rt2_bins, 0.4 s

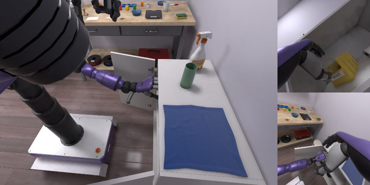R 416 252 1171, -11 14 -98, 83 56 -1, 140, tips 27 -1 218, 42 165 220, 11 165 220, -17 71 116, -37 68 104. L 814 260 596, 91 -9 -40, -38 16 -91, 112, tips 26 -12 218, 37 -151 219, 7 -151 219, -21 -152 213, -47 -149 193. Camera 693 -455 1427, -8 65 -75, 100 8 -4

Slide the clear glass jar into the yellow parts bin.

0 128 128 128 128 128 128 43 128 128 128 128 128 128 128 128 128 128 128 128 128 128 128 128 149 154 88 110 144 84 128 128 128 128 128 128 128 128 128 128 128 128 127 126 127
